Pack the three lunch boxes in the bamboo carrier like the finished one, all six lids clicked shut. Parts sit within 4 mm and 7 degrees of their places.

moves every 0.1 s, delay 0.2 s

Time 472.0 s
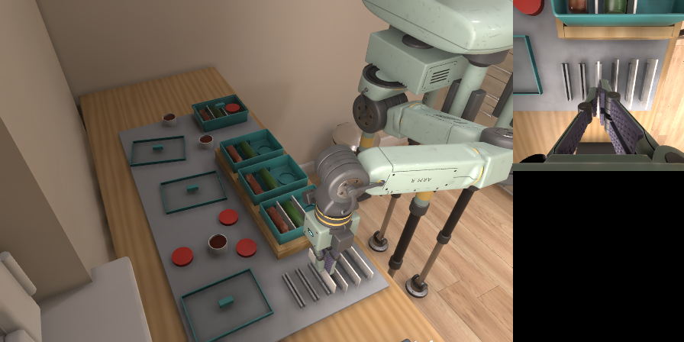C542 R530651359500600500591500542002e614610388

R492478516
R486488527
R481496539500500500500
R478499546
R477500549
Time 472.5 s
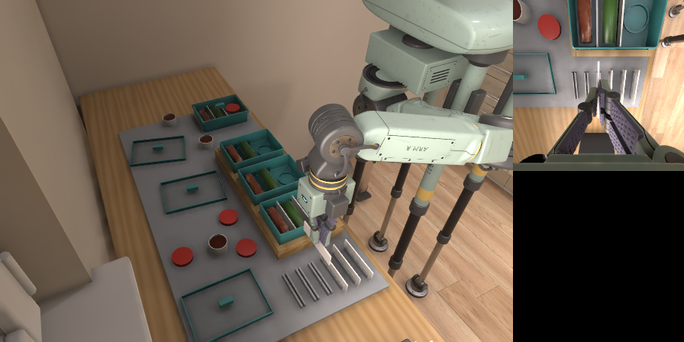C542 R524643370500600500591500542002e610603389

R476500549e480502493
R476500550e476503492
R475501550
R475500550
R476500549
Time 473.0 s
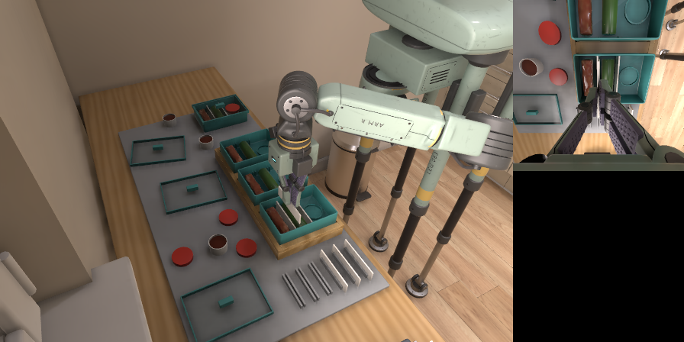C542 R512643396500600499591500542002e600601387

R478502546e468497497
R480504541e467506494
R485505529e475505496
R491505519e485501499
R496503508e494500500
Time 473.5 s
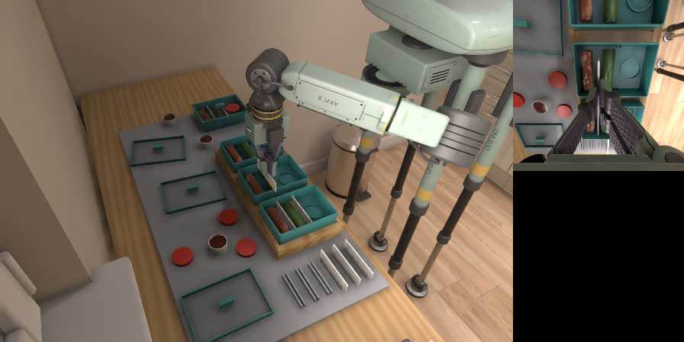C542 R501644419500600499591500542002e583599386

R499501502
hold
R500500500500499500500
hold
hold
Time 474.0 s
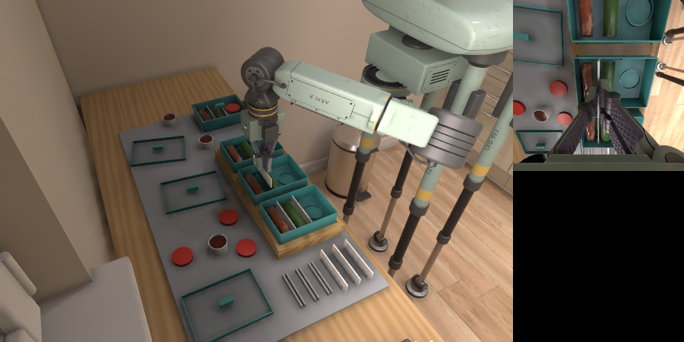C542 R500645421500600500590500543002e582599386

hold
R500501499
R499503499
R499505500
R500506500
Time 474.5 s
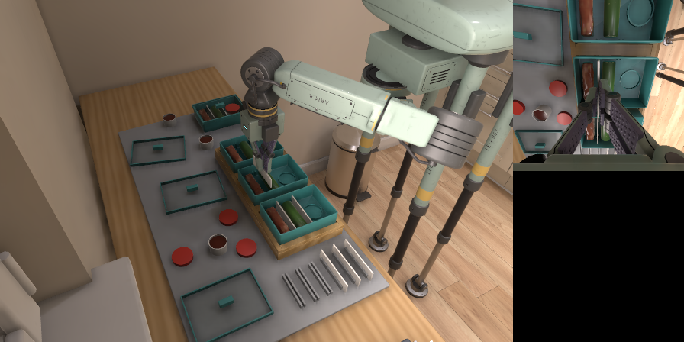C542 R500646421500600500590500543002e582599386

R500506500
R500505500
R500505500
R500506500
R500506500
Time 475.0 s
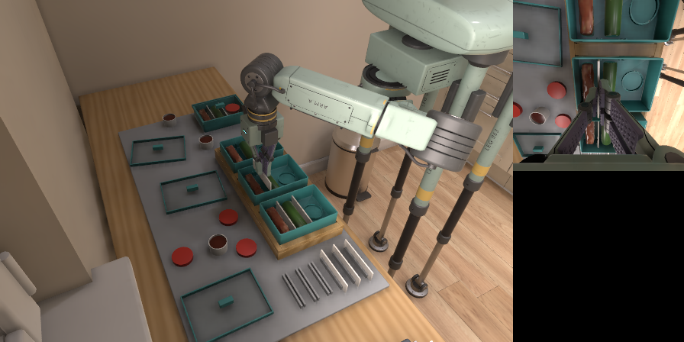C542 R500649421500600500590500543002e582601385

R500506500
R500506500
R500505500
R500505500
R500506500
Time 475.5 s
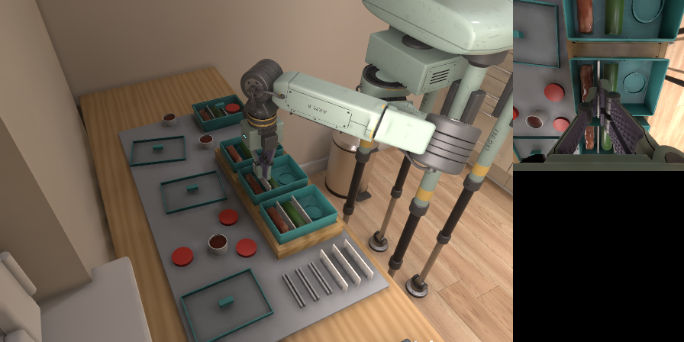C542 R500652421500600500590500543002e582602384

R500506500
R500506500
R500505500
R500503500500500500510
R500501500
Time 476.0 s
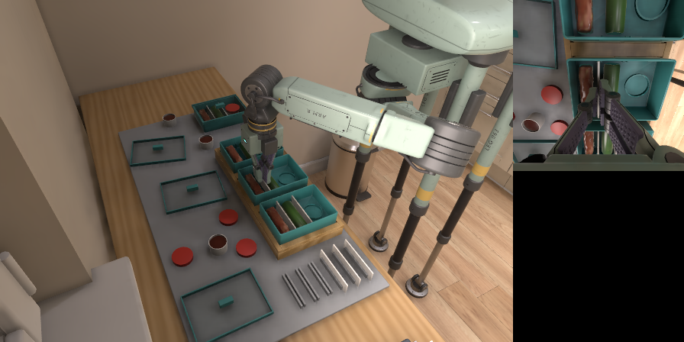C542 R500655421500600500590500543002e582603384

hold
hold
hold
R500500500500500500492
hold
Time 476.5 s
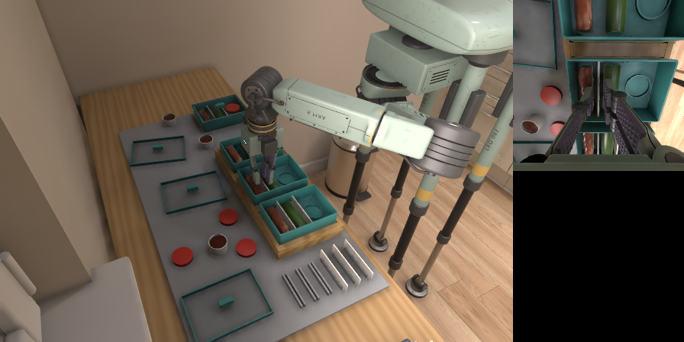C542 R500655421500600500590500543016e582603384

hold
hold
hold
hold
hold
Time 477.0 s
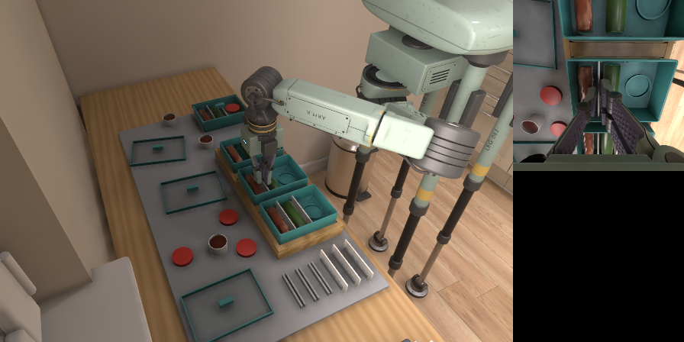C542 R500655421500600500590500543006e582603384

hold
R500495500
R501489500500500500509
R501485499
R502485497
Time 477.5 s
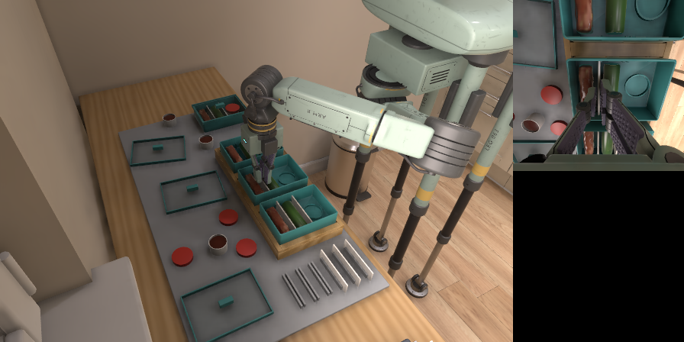C542 R500652421500600500590500543010e582603384

R507490488
R514495478
R521499467
R526500459
R529501455
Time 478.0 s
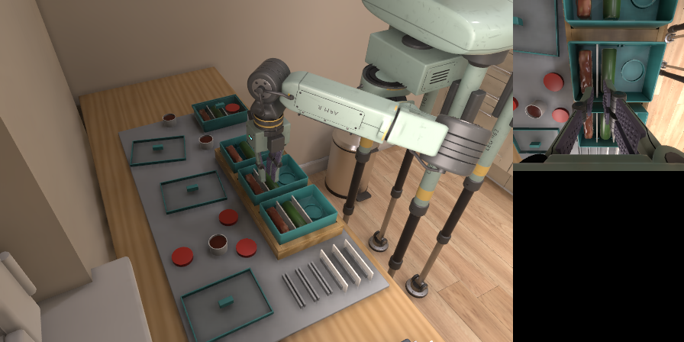C542 R507648410500600500590500543015e590604384

R530501453
R530500453
R530500453e533500510
R530500453e532491514
R530500453e527497511
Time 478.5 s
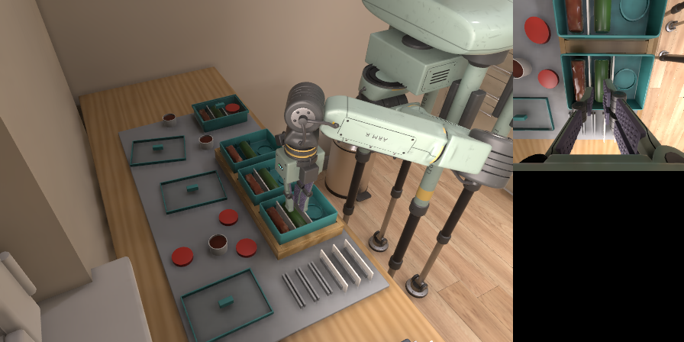C542 R523649385500600500590500543015e609610386

R528504455e520507506
R526510459e516510504
R521517467e515501507
R514522477e512497507
R507519489
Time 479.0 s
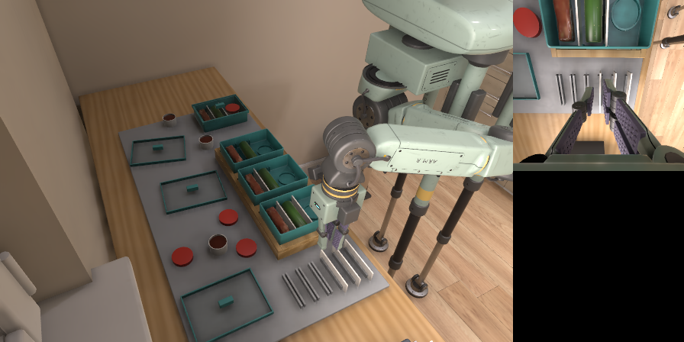C542 R536654364500600501590500543015e620611390

R502513496
R500506500
hold
hold
hold
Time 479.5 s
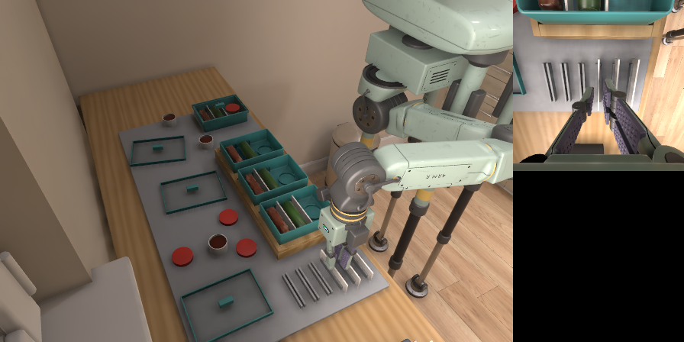C542 R537658362500600500590500543015e622612391

R500507500
R500513500500501500500
R500512500
R500507500
R500504501
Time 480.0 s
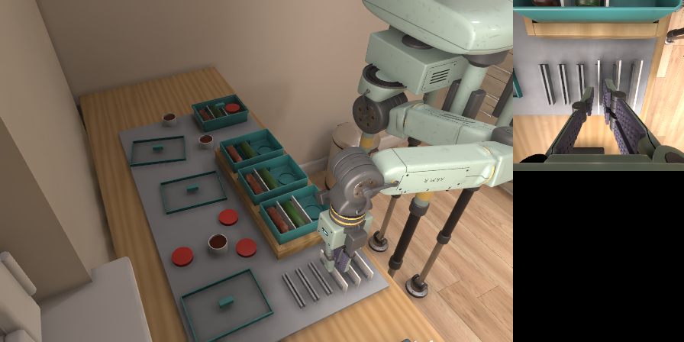C542 R537662362500600500591500542015e622614390

hold
hold
R500500500500500500485
hold
hold
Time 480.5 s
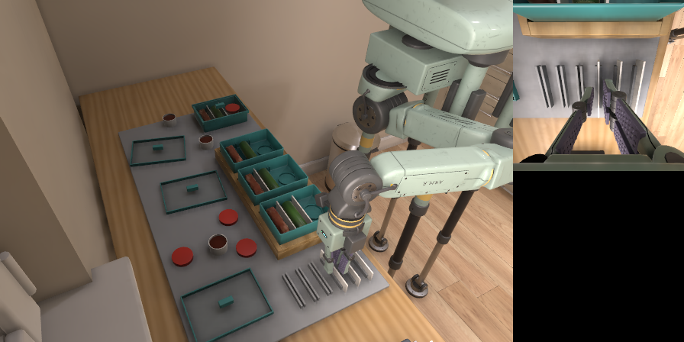C542 R537663362500600500591500542015e622614390

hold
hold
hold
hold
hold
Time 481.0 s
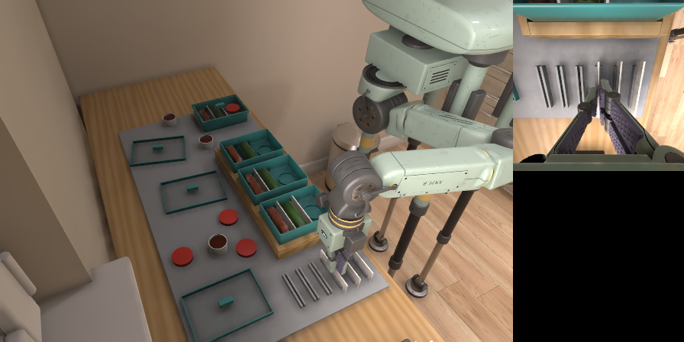C542 R537663362500600500591500542003e622614390

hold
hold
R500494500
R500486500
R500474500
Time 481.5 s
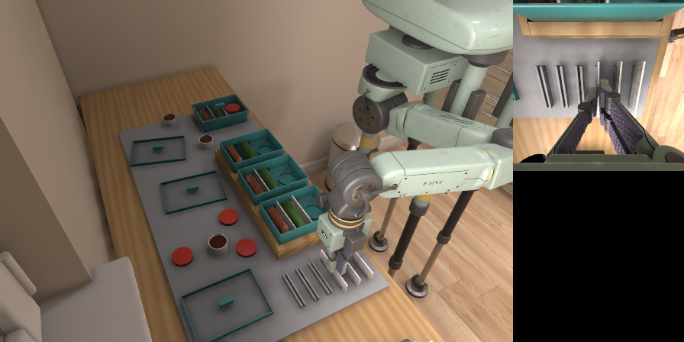C542 R537662362500600500591500542002e622614390

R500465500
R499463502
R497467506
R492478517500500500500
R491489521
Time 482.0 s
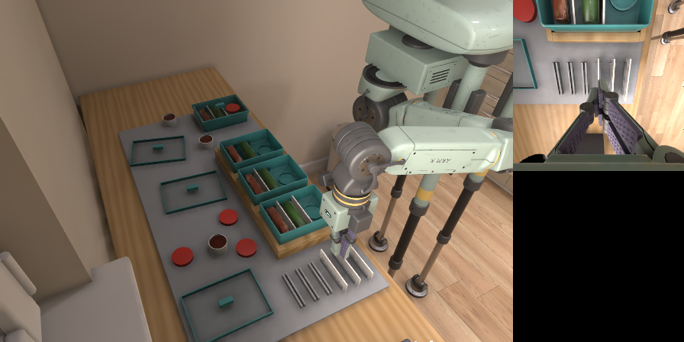C542 R537646363500600500591500542000e620606392

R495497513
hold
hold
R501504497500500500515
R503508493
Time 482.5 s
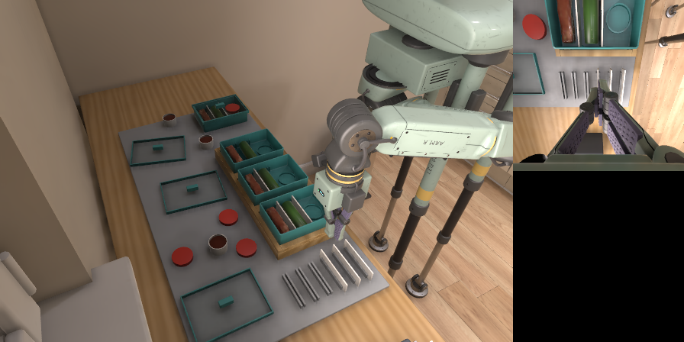C542 R534643369500600500591500542000e619604392

R506517487
R507524484
R505527487
R503526492
R501518497
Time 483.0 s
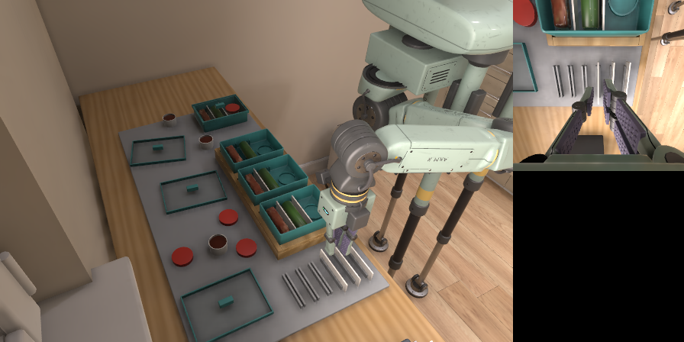C542 R537653363500600500591500542015e621610391

R501512499
hold
hold
R500500500
hold
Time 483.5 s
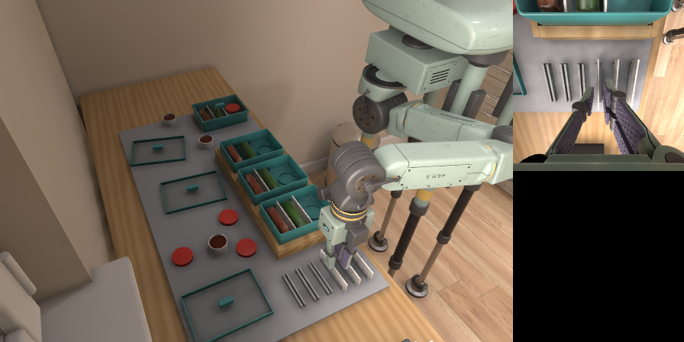C542 R537658362500600500591500542015e622613391

R500501500
R500507500
R499513500
R499513500
R500507501
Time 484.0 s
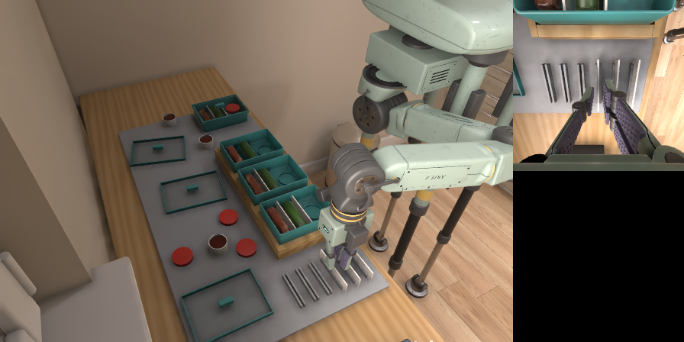C542 R537662362500600500591500542015e622614390

R501503501
R500501500
hold
R500500500500500500485
hold
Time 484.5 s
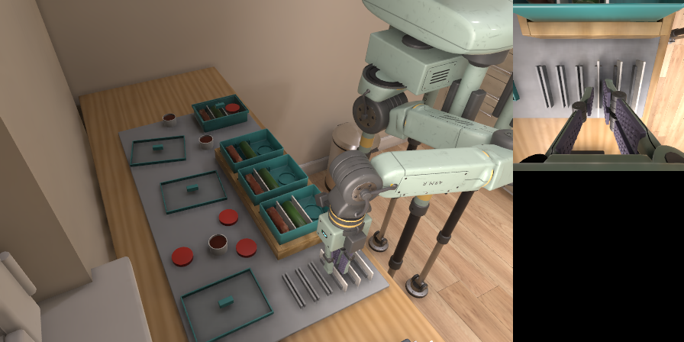C542 R537663362500600500591500542015e622615390

hold
hold
hold
hold
hold
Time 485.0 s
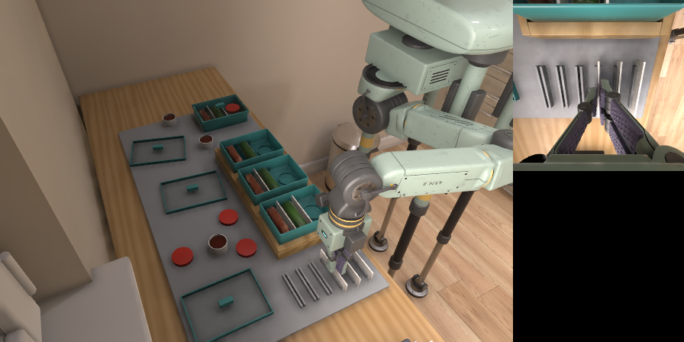C542 R537663362500600500591500542003e622615390

hold
hold
hold
R500494500
R500486500
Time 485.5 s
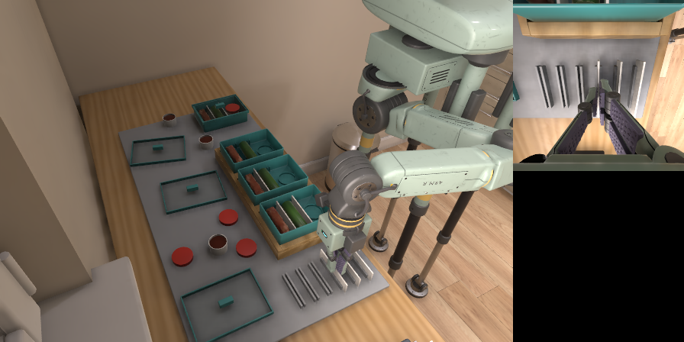C542 R537663362500600500591500542002e622615390

R500474500
R499466500
R499463502
R497467507
R492477517
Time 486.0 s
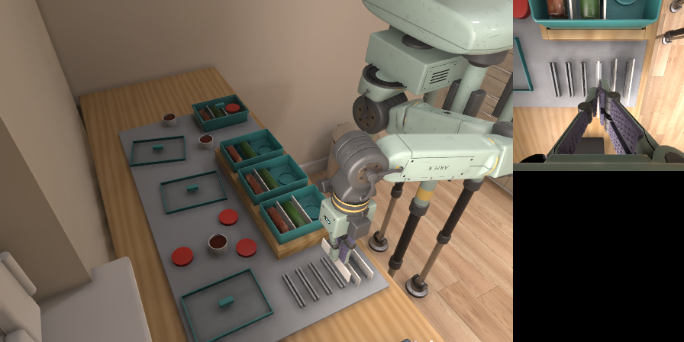C542 R537650363500600500591500542002e620609391

R488489528
R483496539
R480499546e491488501
R478500549501499500500e487490499
R477500550e481502491
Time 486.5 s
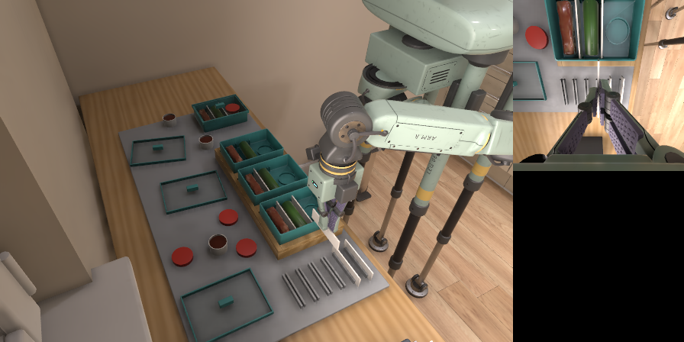C542 R529643382500600499591500543002e617602392

R477500551e478503489
R478500550e475497492
R478500550e470501489
R477501551e466500490
R479503547
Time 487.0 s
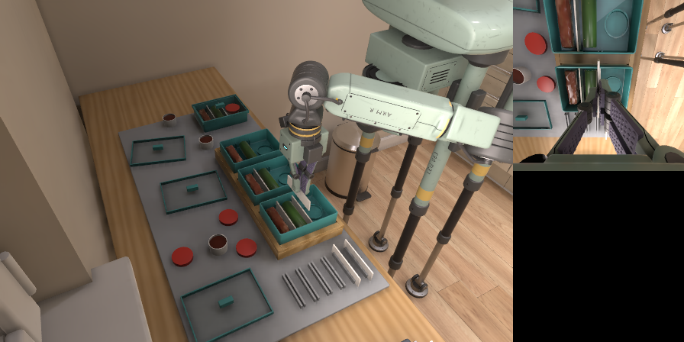C542 R517643409500600499590500543002e604601388

R482504541
R487505530
R491505518e484503496
R496503508e491507495
hold
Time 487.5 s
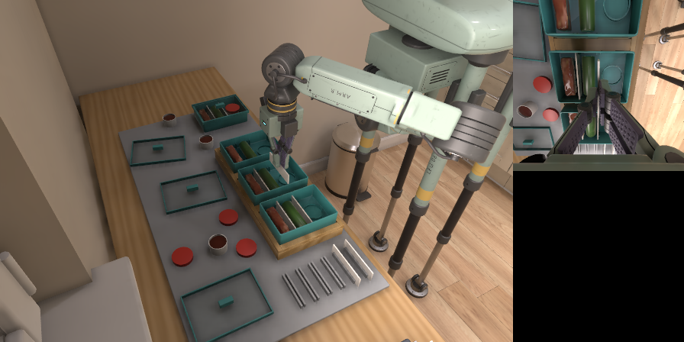C542 R510645425500600500590500543002e590598387

hold
hold
R500501500
R500502500
R500504500
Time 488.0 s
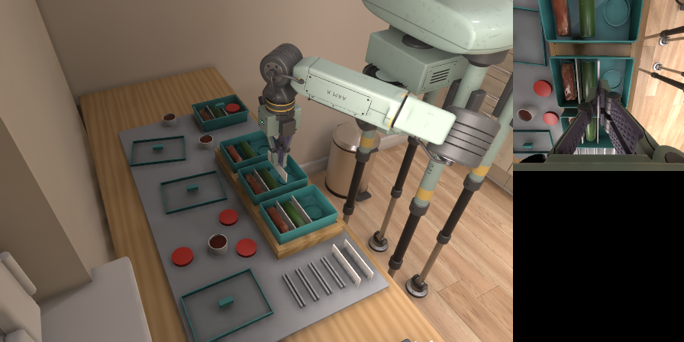C542 R510645425500600500590500543002e589599386

R500505500
R500506500
R500506500
R500506500
R500505500
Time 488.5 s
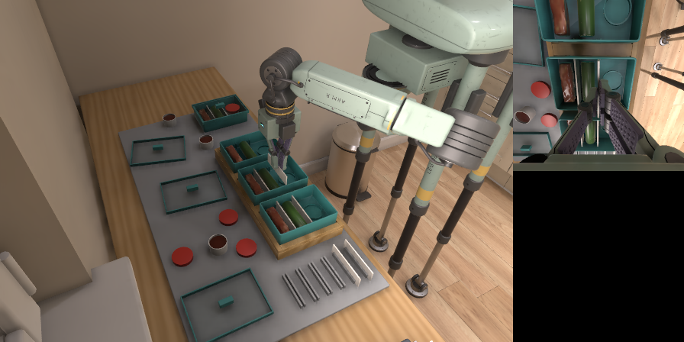C542 R510648425500600500590500543002e589600385

R500505500
R500506500
R500506500
R500505500
R500505500
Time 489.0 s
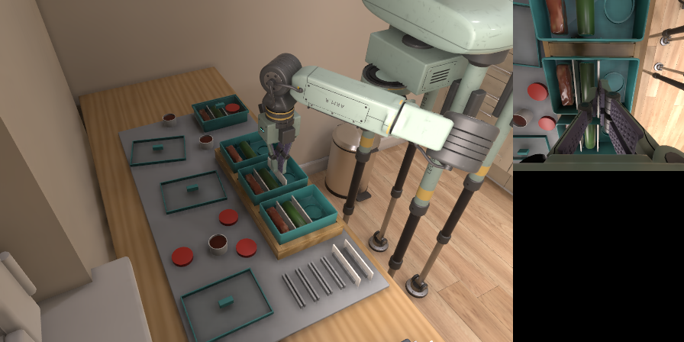C542 R510651425500600500590500543002e590602385

R500506500
R500506500
R500506500
R500505500
R500504500
